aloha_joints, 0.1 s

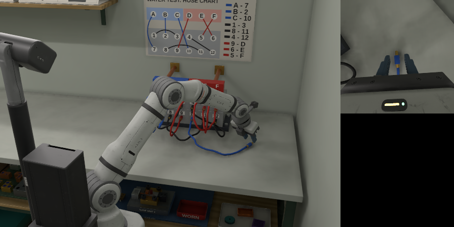R joints 36 38 81 12 30 -19, 666 -416 897, 48 -22 -85, -43 -90 -1, 36. Torso joints 377. Base. Camera -847 -581 1739, 85 30 -44, 33 -94 -1
[0.632, 0.671, 1.413, 0.206, 0.523, -0.337, 0.32, 0.377, 0.000, 0.000, 0.000]

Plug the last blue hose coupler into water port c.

[0.632, 0.681, 1.425, 0.212, 0.501, -0.342, 0.32, 0.377, 0.000, 0.000, 0.000]
